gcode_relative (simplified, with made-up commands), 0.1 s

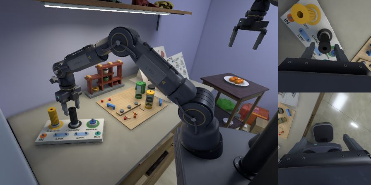R 441 -64 486, 0 0 -100, 0 -100 0, 110. L 170 754 129, 0 0 -100, 94 -34 0, 58. Base. Camera -374 374 603, 86 7 -50, 13 -99 8

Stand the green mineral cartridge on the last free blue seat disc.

T2 G91 G1 X4.8 Y-3.3 Z9.6 A0.2 B-0.1 C-0.2 S58.1
